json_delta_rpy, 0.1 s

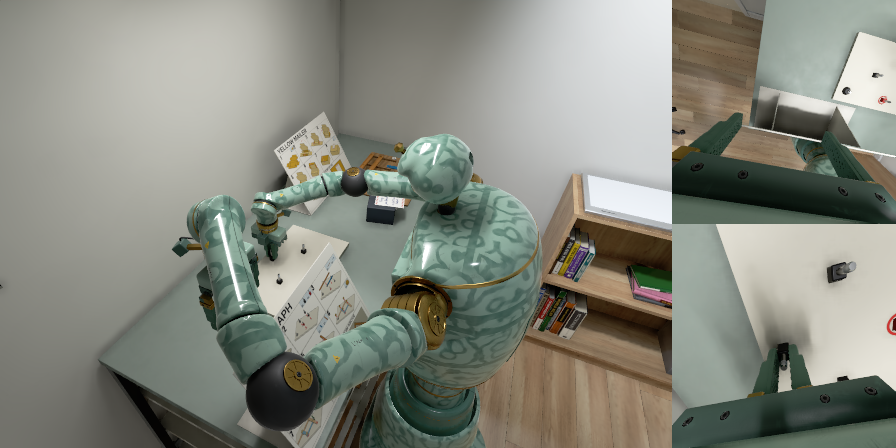R 630 -60 45, 0 0 -100, -100 1 0, 15. L 417 343 345, 0 0 -100, 0 -100 0, 110. Base. Camera 34 696 937, 33 -71 -63, -90 -43 1

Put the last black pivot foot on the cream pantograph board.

{"right": {"position": {"x": 1.0, "y": 0.0, "z": -0.5}, "grip": 0.00}}
